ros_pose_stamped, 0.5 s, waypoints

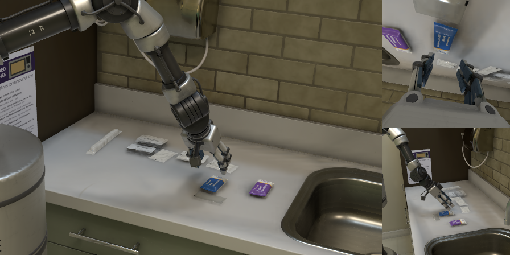R 140 -641 64, 42 -47 -78, 74 67 0, 66. Camera -1269 42 768, 85 -37 -36, -38 -92 5
pose: {position: {x: 0.1398, y: -0.6409, z: 0.0641}, orientation: {x: 0.383, y: 0.862, z: -0.136, w: 0.303}}
gripper: {position: 0.0663}

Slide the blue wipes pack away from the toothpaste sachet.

pose: {position: {x: 0.1141, y: -0.6468, z: 0.0609}, orientation: {x: 0.389, y: 0.859, z: -0.138, w: 0.303}}
gripper: {position: 0.0633}
